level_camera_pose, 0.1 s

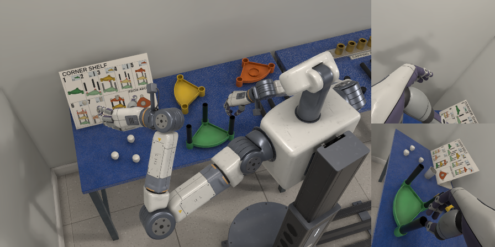R 162 1433 1083, -7 99 8, -97 -8 23, 9, tips 15 35 124, 24 59 125, 6 58 125, -10 40 66, -21 39 60. L -254 1015 813, -39 45 81, 91 3 42, 96, tips 15 12 123, 21 -106 124, 4 -106 125, -13 -107 122, -28 -104 102. Base. Camera 1632, -3 81 58, 100 3 0
R541858521493599508403492523009t500500500i500500500m500500500r500500500l500500500 L437754453461545581591503542096t500500500i500500500m500500500r500500500l500500500 B500500500

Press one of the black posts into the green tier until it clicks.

R541863521493599508403491523009
